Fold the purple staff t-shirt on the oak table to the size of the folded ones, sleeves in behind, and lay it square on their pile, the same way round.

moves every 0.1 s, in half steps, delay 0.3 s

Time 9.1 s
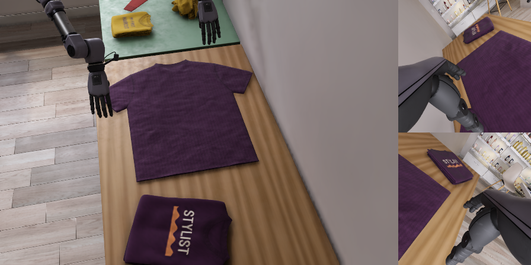C549 R408796542500600500520500402096t515488623i526605624m505606625r484606622l460602603e349703611 L503771623500600500479500598096t515512623i526395624m505394625r484394622l460398603e487692721

hold
R500498498
R499496490496500498500
R500490478490500497500
R499484466481502494500e498502500
R499474452475502492500e498500498
R500464442471498491500e496502498
R502456436467496487500e494504499
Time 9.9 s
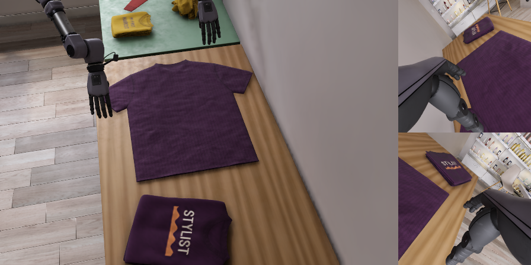C549 R408794538502600495520494402096t515488623i526605624m505606625r484606622l460602603e349703611 L503771623500600500479500598096t515512623i526395624m505394625r484394622l460398603e486692721

R503448433462494484500e494504501
R510438435460488482500e494506501
R514430440460482480500e492506501
R515428450464476481500e492508501
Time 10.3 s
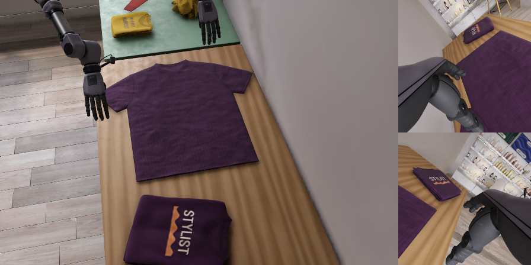C549 R408786524510595472520470407096t515488623i526605624m505606625r484606622l460602603e348703610 L503771622500600500479500598096t515512623i526395624m505394625r484394622l460398603e487692721

R514430460468470483500e490508501
R513434473472466485500e490510501
R513442485481462490500e490510503
R506456497488458497500
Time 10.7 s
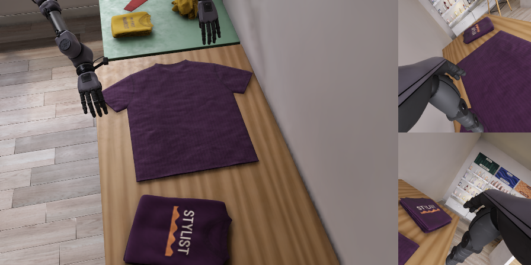C549 R412770511529581450527443423096t515488623i526605624m505606625r484606622l460602603e346704610 L503771623500600500479500598096t515512623i526395624m505394625r484394622l460398603e487692721

R497468506496460504500
R485482512505462512500
R473496513514468519500
R459504510519474524500
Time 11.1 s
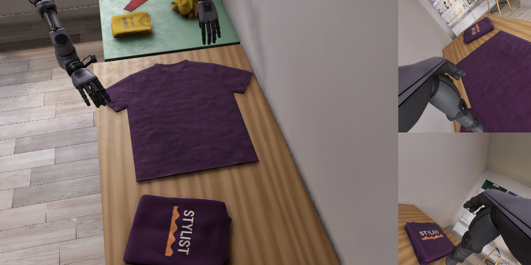C549 R414758509548573452544432441096t515488623i526605624m505606625r484606622l460602603e344706610 L503771622500600500479500598096t515512623i526395624m505394625r484394622l460398603e487692721

R449510511521484528500
R437512508525492532500
R428512505525500534500
R424508502523506534500
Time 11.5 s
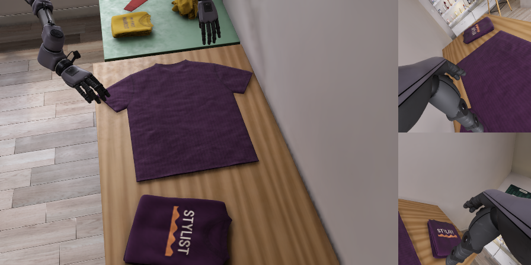C549 R406758513543586473568450447096t515488623i526605624m505606625r484606622l460602603e342707610 L503771622500600500479500598096t515512623i526395624m505394625r484394622l460398603e487692721

R426506503523510532500
R430502503519514530500
R438496500515514527500
R448496501512514521500
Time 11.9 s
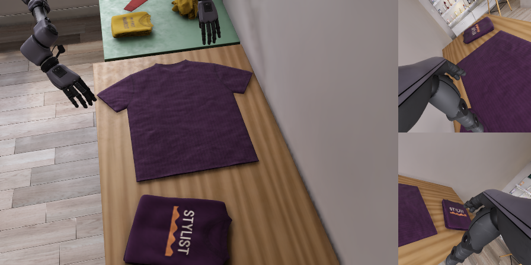C549 R391761514523597488575475439096t515488623i526605624m505606625r484606622l460602603e340708610 L503771623500600500479500598096t515512623i526395624m505394625r484394622l460398603e487692721

R458494498510512517500
R470496501507510513500
R484498500
R496500500500502502500
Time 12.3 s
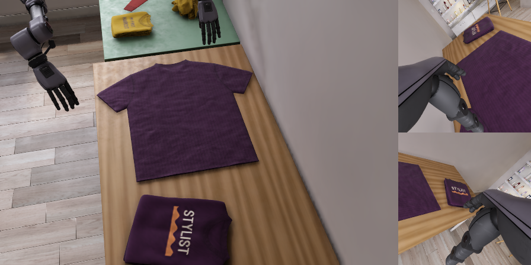C549 R377761515505600498570495429096t515488623i526605624m505606625r484606622l460602603e339709610 L503771622500600500479500598096t515512623i526395624m505394625r484394622l460398603e487692721

hold
hold
hold
Rt500502501i500498501m500498500r500498500l500499501 L499498490500498500500t500498501i500502501m500502500r500502500l500501501
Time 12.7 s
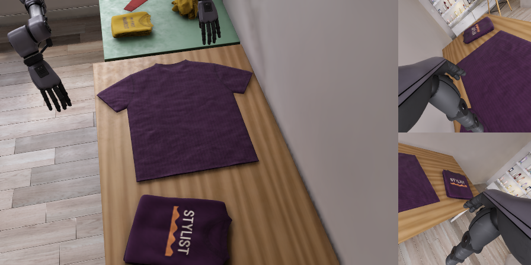C549 R374760515500600500568500426096t515488623i526605624m505606625r484606622l460602603e339709610 L503771623500600500479500598096t515512623i526395624m505394625r484394622l460398603e487692721

Rt500505501i499495501m500494500r500495500l501496502 L500496480500496500500t500495501i499505501m500506500r501506500l501504502
Rt500508501i499492501m500491500r501492500l501494503 L499496470500494500500t500492501i499508501m500509500r501509500l501506503
Rt500510501i499491500m500490500r501490500l502493503 L498494462500492500500t500490501i499509500m500510500r501510500l502507503
Rt500511500i499490500m500490500r501489500l501494503 L495492454500490500500t500490500i499510500m500510500r501510500l501506503
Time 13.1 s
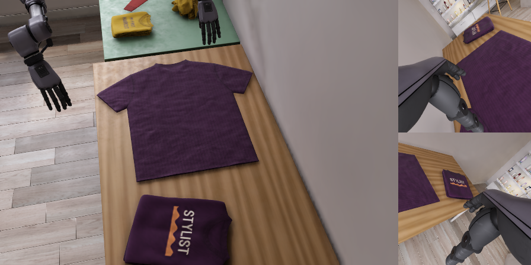C549 R374760515500600500568500427096t515490624i526603625m505604625r484604622l461600604e339709610 L503771620500600500478500598096t515510624i526397625m505396625r484396622l461400604e485695720

Rt500511500i499490500m500489500r501489500l501494502 L493490448500488500500t500489500i499510500m500511500r501510500l501506502
Rt500511500i499490500m500489500r501489500l501493502 L490490443500488500500t500489500i499510500m500511500r501511500l501507502
Rt500511500i499489500m500489500r501489500l502492502 L488488441500486498500t500489500i499511500m500511500r501511500l502508502
Rt500506500i499494500m500493500r501494500l502492501 L484486443500484498500t500495500i500501500m500501500r500505500l502507501
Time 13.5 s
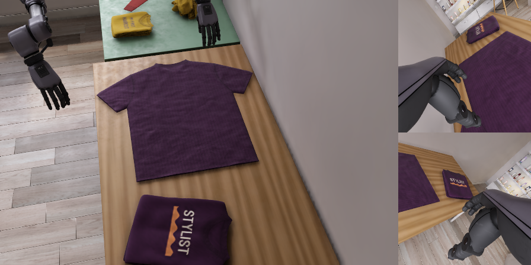C549 R374760515500600500568500427076t515502625i525592626m505593625r485592622l462593607e339709610 L502769612499600500472500596076t515499625i525408626m505407625r485408622l462407607e478709713

Rt500508500m500498500r500495500l502492500 L479484446500484500500t500485499i500506500m500503500r500504500l502507500
Rt500499500i500499500m500499500r500499500l500499500 L471484453500484500500t500501500i500502500m500502500l500502500
Rt500501500i500496500m500496500r500496500l500499500 L464482459500484498500t500500499i500501500m500501500l500502500
Rt500502500i500498500m500499500l501497500 L457482470500482498500t500504500i500501500m500502500
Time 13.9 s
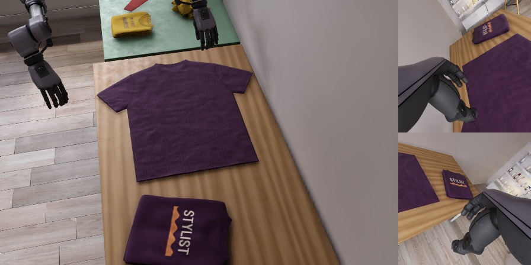C549 R374760515500600500568500427053t515513625i524581626m505581625r486581622l464583610e339709610 L499767600500600500462500592056t515488625i524417626m505417625r486418622l464417610e467723699

Rt501516498i499493499m500496499r500498500 L453482477500480500500m500502500
Rt500501500i500498500m500499500l500499500 L454482484500480500500l500501500
Rt500501500i500498500l500499500 L455482488500482500500
Rt499494500i500502500 L457484492500484500500
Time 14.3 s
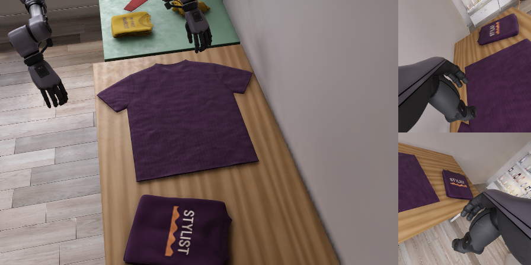C549 R374760515500600500568500427045t515518624i523577625m505579625r487577622l465578609e339709610 L490762591500600500448500585051t515486624i523420626m505420625r486420622l465419609e454731689

Rm500499500 L461486492500486500500
Rt500498500 L469490495502488500500
L478494498502492500500
L490496499
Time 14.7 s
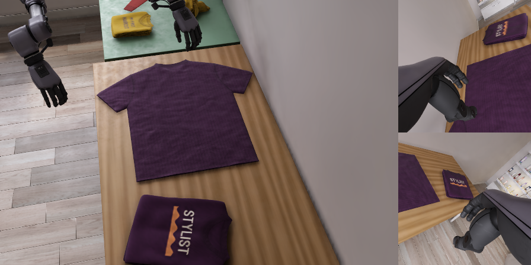C549 R374760515500600500568500427044t515518624i523576625m505578625r487577622l465578609e339709610 L481759589500600499439500579050t515486624i523421626m505421625r486420622l465420609e442736683

hold
L500500500500500500500
hold
hold
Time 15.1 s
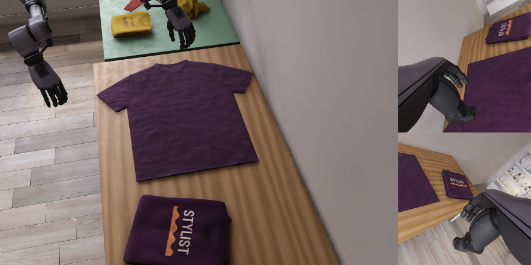C549 R374760515500600500568500427045t515517624i523577625m505577625r487577622l466578609e339709610 L477758589500600500435500576050t515486624i523421626m505421625r486420622l465420609e438737680

B503498505
B509496513
B516493523
B523490532
B529488541
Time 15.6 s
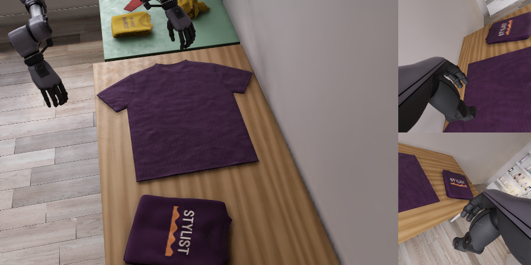C549 R375760515500600500569500427045t515517624i523577625m505577625r487577622l466578609e340709608 L478758590500600500434500575050t515486624i523421626m505421625r486420622l465420609e437737680

B535486549
L502498498 B540484557
B545482564
B549481569
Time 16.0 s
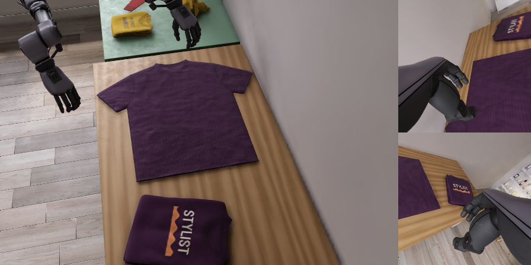C549 R391760506500600500576500435045t515517624i523577625m505577625r487577622l466578609e348709593 L486758591500600500426500568050t515486624i523421626m505421625r486420622l465420609e436737677

B553480574
B555480577
B557479580
B557479581
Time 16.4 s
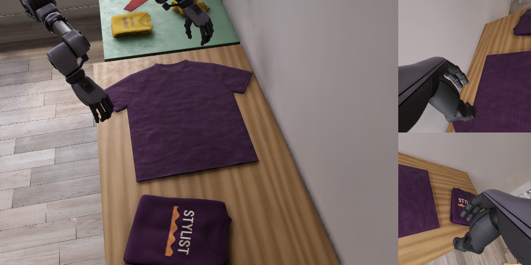C549 R424760495500600500587500451045t515517624i523577625m505577625r487577622l466578609e365709571 L500758597500600500415500552050t515486624i523421626m505421625r486420622l465420609e434737671

B557478581
B556479579
B556479578
B554480575
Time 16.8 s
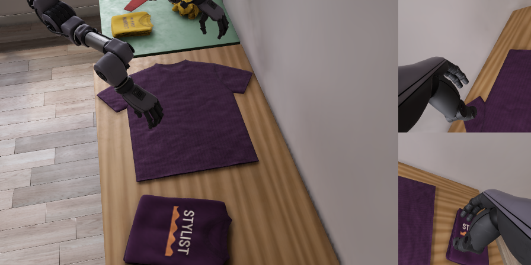C549 R466760490500600500596500473045t515517624i523577625m505577625r487577622l466578609e390709550 L515757607500600500405500530050t515486624i523421626m505421625r486420622l465420609e434737663

B550481570
B546482565
B542483560
B535486551
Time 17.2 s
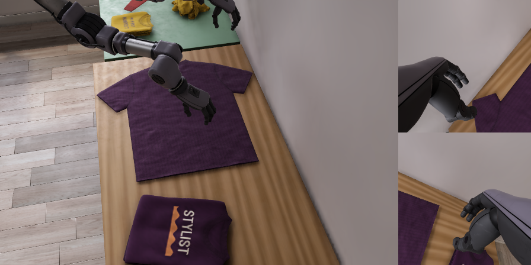C549 R507760495500600500600500496045t515517624i523577625m505577625r487577622l466578609e418709536 L528757620500600500400500507050t515486624i523421626m505421625r486420622l465420609e435737656

B530488544
B525490535
B518492526
B512494517
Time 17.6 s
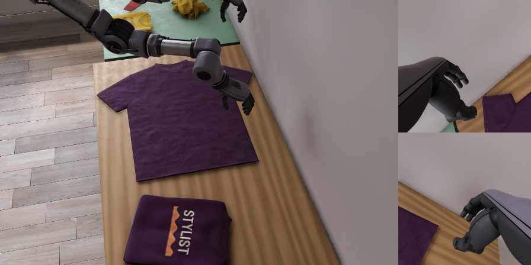C549 R535760505500600500599500514045t515517624i523577625m505577625r487577622l466578609e440709530 L534757632500600500401500490050t515486624i523421626m505421625r486420622l465420609e437737652

B505497507
hold
hold
hold
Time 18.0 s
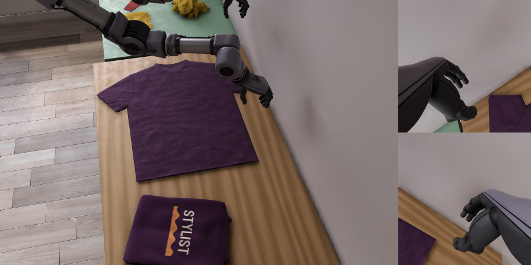C549 R547760510500600500598500521045t515517624i523577625m505577625r487577622l466578609e448709529 L536757637500600500401500483050t515486624i523421626m505421625r486420622l465420609e438737650

hold
hold
hold
R500504500 L500504500
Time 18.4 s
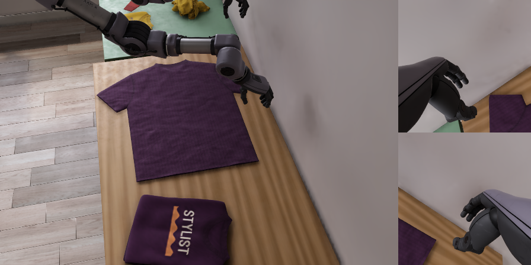C549 R546760510500600500598500521045t515517624i523577625m505577625r487577622l466578609e447709529 L536758637500600500401500483050t515486624i523421626m505421625r486420622l465420609e437737650

R500510500e500512500 L500510500e500512500
R500520500e500522500 L500520500e500522500
R500530500e500532500 L500530500e502532500
R500536500e500538500 L500536500e500538500
R500544500e500542500 L500544500e498542500
R500552500e500542500 L500552500e496542500
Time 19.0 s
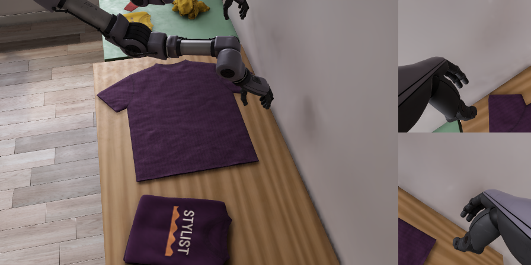C549 R547763510500600500598500521045t515517624i523577625m505577625r487577622l466578609e447713529 L536761637500600500401500483050t515486624i523421626m505421625r486420622l465420609e437741650

R500548500e500540500 L500548500e498542500
R500544500e500542500 L500546500e498542500
R500542500e500542500 L500542500e500542500
R500542500e500542500 L500542500e500542500
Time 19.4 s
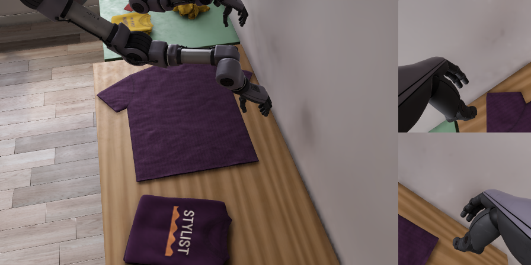C549 R546774510500600500598500521045t515517624i523577625m505577625r487577622l466578609e447722529 L536771637500600500401500483050t515486624i523421626m505421625r486420622l465420609e437751650

R500542500e500542500 L500542500e500542500
R500540500e500542500 L500540500e500542500
R500542500e500542500 L500542500e500542500
R500540500e500540500 L500540500e500540500
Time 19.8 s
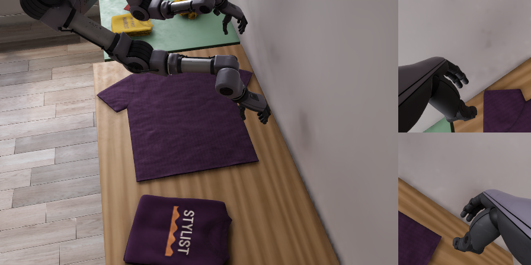C549 R546783510500600500598500521045t515517624i523577625m505577625r487577622l466578609e447731529 L536781637500600500401500483050t515486624i523421626m505421625r486420622l465420609e437760650

R500538500e500540500 L500538500e500540500
R500540500e500540500 L500540500e500540500
R500540500e500540500 L500540500e500540500
R500538500e500540500 L500538500e500540500
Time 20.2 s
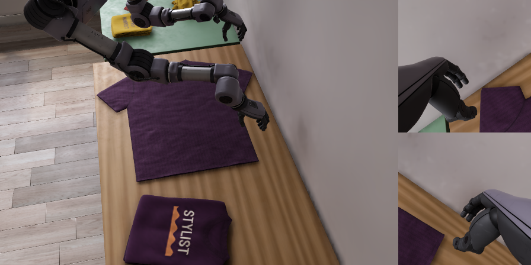C549 R546793510500600500598500521045t515517624i523577625m505577625r487577622l466578609e447740529 L536791637500600500401500483050t515486624i523421626m505421625r486420622l465420609e437769650

R500540500e500540500 L500540500e500540500
R500538500e500540500 L500538500e500540500
R500538500e500540500 L498540500e500540500
R500540500e500540500 L500540500e500540500
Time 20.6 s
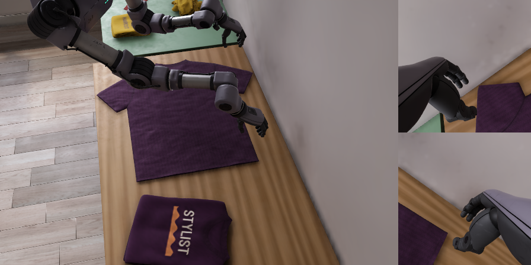C549 R546801510500600500598500521045t515517624i523577625m505577625r487577622l466578609e447749529 L536798637500600500401500483050t515486624i523421626m505421625r486420622l465420609e437777650

R500540500e500540500 L500538500e500540500
R500540500e500540500 L500538500e500540500
R500538500e500540500 L500540500e500540500
R500540500e500540500 L500540500e500540500
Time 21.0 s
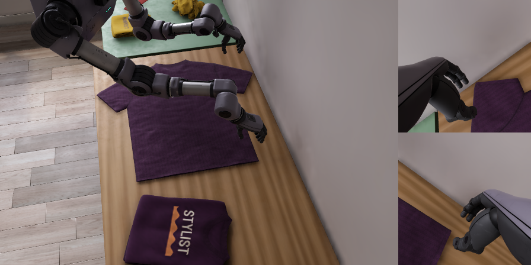C549 R546809510500600500598500521045t515517624i523577625m505577625r487577622l466578609e447758529 L536807637500600500401500483050t515486624i523421626m505421625r486420622l465420609e437786650

R500540500e500540500 L500540500e500540500
R500538500e500540500 L500538500e500540500
R500532500e500540500 L500532500e502540502
R500526500e500538502 L500526500e504536502
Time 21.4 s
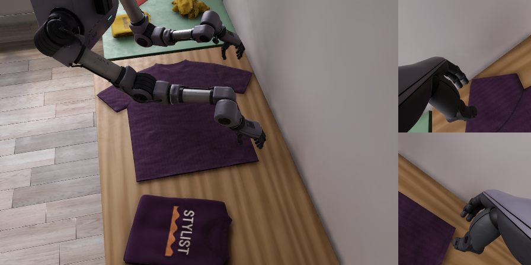C549 R546818510500600500598500521045t515517624i523577625m505577625r487577622l466578609e447767529 L536816637500600500401500483050t515486624i523421626m505421625r486420622l465420609e437795650

R500516500e500524500 L502516500e504522502
hold
hold
hold
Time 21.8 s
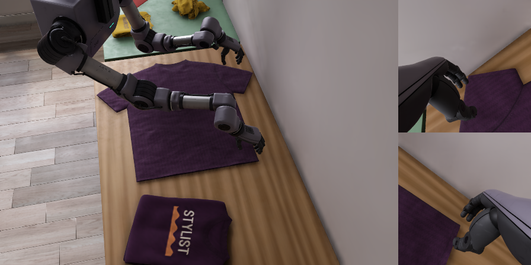C549 R546825510500600500598500521045t515517624i523577625m505577625r487577622l466578609e447774529 L536822637500600500401500483050t515486624i523421626m505421625r486420622l465420609e438802650

R500502500 L498502500
hold
L500502500
R502504500 L506504501
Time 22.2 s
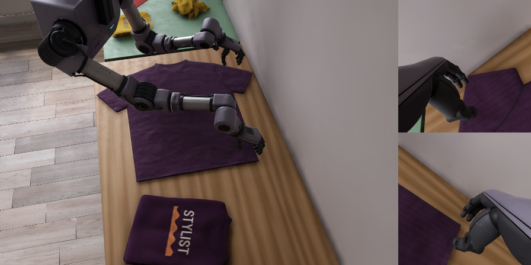C549 R546825510500600500598500521045t515517624i523577625m505577625r487577622l466578609e447774529 L536822637500600500401500483050t515486624i523421626m505421625r486420622l465420609e438802650

R502510500 L510508501
R504514500 L518512500
R506518501 L522518502
R508520501 L524522504
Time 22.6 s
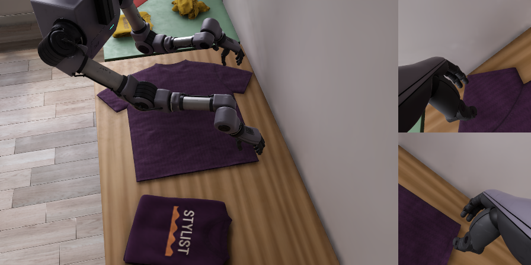C549 R547826510500600500598500521045t515517624i523577625m505577625r487577622l466578609e448773529 L537823637500600500401500483050t515486624i523421626m505421625r486420622l465420609e438802650

R508524501 L526524503
R506526499 L526526501
R504526500 L524530502
R504526500 L522532502
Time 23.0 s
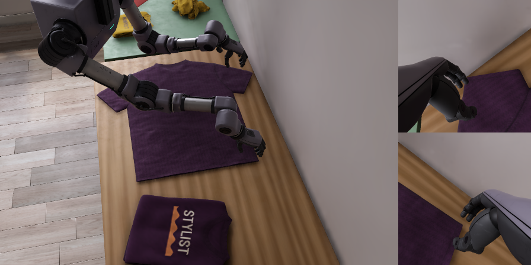C549 R548830510500600500598500521045t515517624i523577625m505577625r487577622l466578609e449771527 L542827638500600500401500483050t515486624i523421626m505421625r486420622l465420609e442801649

R504524500 L516532502
R502522500 L512530501
R498520500 L508528501
R500516500 L506522499
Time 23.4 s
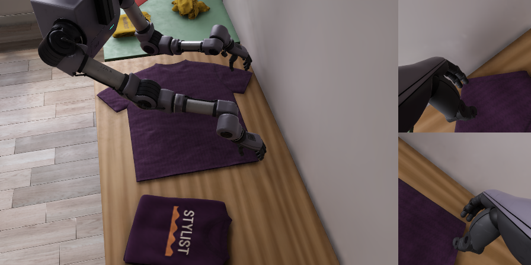C549 R549835510500600500598500521045t515517624i523577625m505577625r487577622l466578609e452768526 L547834638499600500401500483050t515486624i523421626m505421625r486420622l465420609e444800647

R500512502 L504516500
hold
R500502500
hold
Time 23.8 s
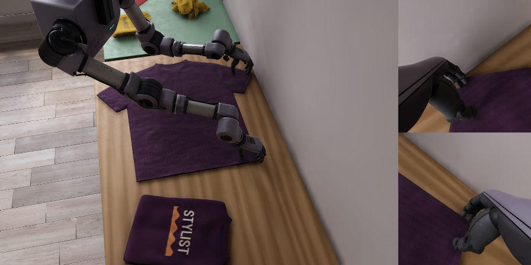C549 R549839510500600500598500521045t515517624i523577625m505577625r487577622l466578609e453766525 L549839638500600500401500483050t515486624i523421626m505421625r486420622l465420609e445800646

R500500500
hold
R500504502 L500504500
R500506500 L500506500
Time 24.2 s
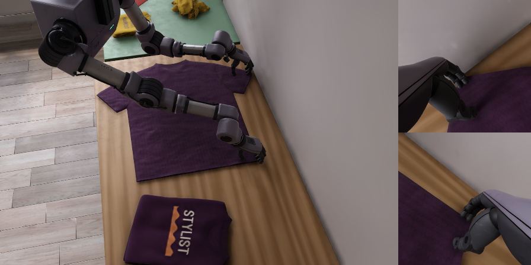C549 R549840510500600500598500521045t515517624i523577625m505577625r487577622l466578609e453766525 L549840638500600500401500483050t515486624i523421626m505421625r486420622l465420609e445800646

R500506500 L500506500
R500506500 L500506500
R500508500 L500508500
R500508500 L500508500
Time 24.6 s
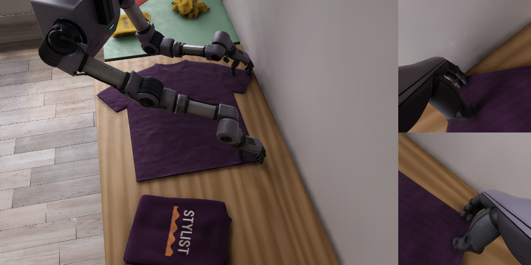C549 R549840510500600500598500521045t515517624i523577625m505577625r487577622l466578609e453765525 L549840638500600500401500483050t515486624i523421626m505421625r486420622l465420609e445800646

R498508500 L498508500i500499500
Rt499502500m500501500 Lm500499500
Lt500499500i500498500
hold
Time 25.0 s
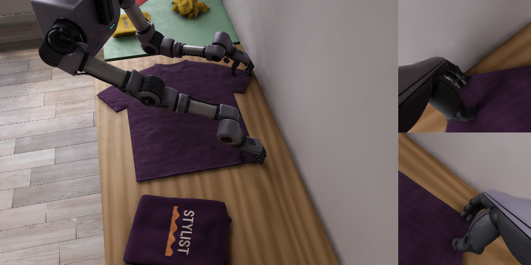C549 R550841510500600500598500521046t516515624i523577625m505576625r487577622l466578609e455763524 L549841638500600500401500483050t515487624i523422625m505422625r486420622l465420609e445800646

Rm500502501 Li500498500
Rt499503501 Lt500498500m500498501
Ri500500501 Li500497500
Rt499503500
R494508501t499504499i500499500m500499500r500498500l500498500 Lt500498500i500501500m500501500r500502500l500501500
R492506499t500506499i500495499m500495500r500495500l501495500 L496508500t500495500i500504500m500505500r500505500l501504500
R490506499i499494500 L492506499i500505500
R490508499t500505500m500495500r500495500l501495500 L490506499m500505500r500505500l501504500
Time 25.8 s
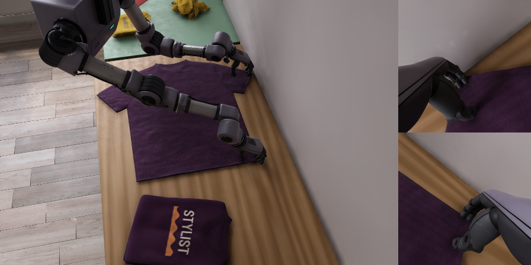C549 R550841510500600500598500520045t515516625i523577626m505577625r487577622l466578609e455763524 L549841638500600500401500483050t515486624i523421625m505421625r486420622l465420609e445801646

R490508499t500504500i500495500m500495500r500495500l501495500 L490508499t500495500i500505500m500505500r500505500l501504500
R490508499t500504500i499493500m500495500r500495500l501495500 L490508499t500496500m500505500r500505500l501504500
R488508499t500504500m500495500r500495500l501495500 L490508499t500496500i500504500m500505500r500505500l501504500
R488508499t500504500i499494500m500495500r500495500l501495500 L490508499t500496500i500504500m500505500r500505500l501505500
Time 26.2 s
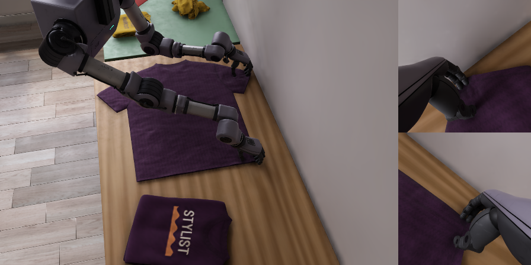C549 R549841510500600500598500521036t515521624i523571626m505572625r487571622l467572609e452767525 L549841638500600500401500483042t515483624i523425625m505426625r487426622l466425609e444801646

R488508499t500504500i499493499m500495500r500495500l501495500 L488508499t501496500i500504500m500504500r500505500l501505500
R488508499t500504500i499493499m500495500r500495500l501495500 L488508499t501496500i500504500m500504500r500505500l501505500
R488510497t500504500i499494500m500495500r500495500l501495500 L488508499t501496500i500504500m500504500r500505500l501505500
R490508497t500504500i500496500m500495500r500495500l501495500 L488508499t500496500i500504500m500504500r500505500l501505500
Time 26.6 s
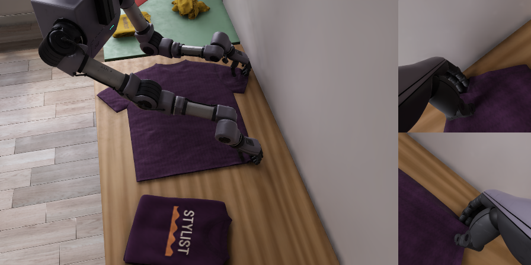C549 R548841510501600500598500521025t515525624i522564626m505565625r488565622l468565609e450770526 L548841637500600500401500483033t514479624i523429625m505432625r487432622l467430609e443801646

R488508499t500504500i500495500m500495500r500494500l501495500 L488508499t500496500i500504500m500504500r500505500l501505500
R488510499t500504500i499494500m500495500r500494500l501495500 L490510499t500496500i500504500m500504500r500505500l501505500
R488510499t500504500m500495500r501494500l501495500 L490508499t500497500i500504500m500504500r500505500l501505500
Rt500504500i499494499m500495500r501494500l501495500 L488508499t500496500i500504500m500504500r500506500l501506500
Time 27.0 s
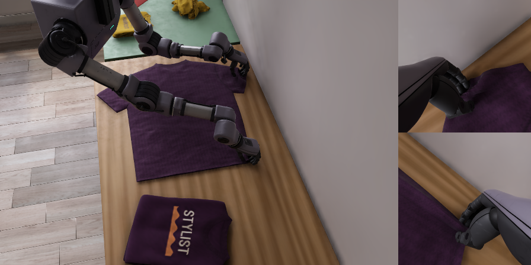C549 R546841510500600500598500521012t515530624i521557625m505558625r488558622l470558609e449772526 L546841637500600500401500483022t515473624i522434625m505438625r488439622l469437609e441802646

R490510499t500505500i499493498m500494499r501494500l501494500 L488510499t500496500i500505500m500504500r500506500l501506500
Rt500505500m500494500r500494500l501494500 Lt500496500i500505500m500504500r501506500l501506500
Rt500506500m500494500 L492508501t500496500i500505500m500504500r501506500l501506500
Rt500502500i500497500m500497500 Lt501496500i500505500m500504500r500505500l501506500
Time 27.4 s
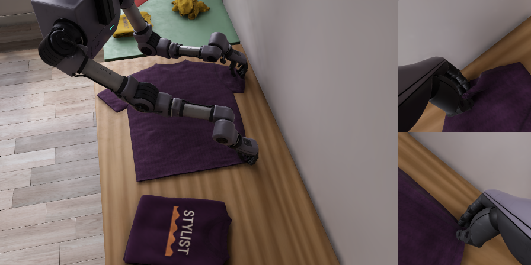C549 R546841509501600500598499521005t515533624i521552626m505554626r489551622l471553610e448773526 L545841637501600500401501483014t515469624i522438625m505442625r489445622l470443610e440802646

R494510499t501515495i499492497m500496497 L494510501t501495500i500505500m500505500
Rt503528489i499485494m500492495 Lt500495500i500505500m500505500
R492508499t505537483i498481491m500490494 Lt500494500i499506500m500505500
L494508501t500493500i499506499m500505500
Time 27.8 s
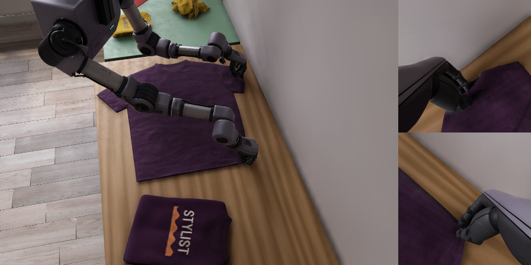C549 R546841509501600500598499521002t515534625i521550626m505550626r489547622l472548610e448773526 L545841637500600500401500483006t515466624i521444625m505447625r489452622l471450610e440802646

Lt501497500m500502500
Lt502484495i499509497m500505498
Rm500489495 Lt503471488i499515494m500509495
Lt505463482i498520491m500511494
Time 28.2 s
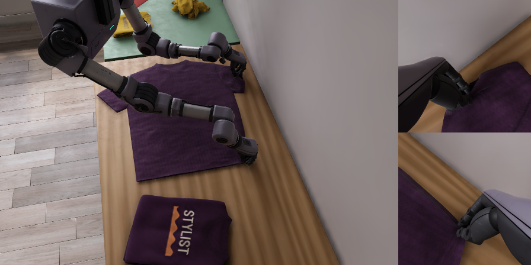C549 R545841509500600500598500521000t515535625i521549625m505550626r489546622l472548610e448773526 L545841637500600500401500483000t514464626i521448626m505450626r489453622l472452610e440802646

hold
hold
hold
R494506501 L494504501500500500500
R494502501500500500500 L492498501
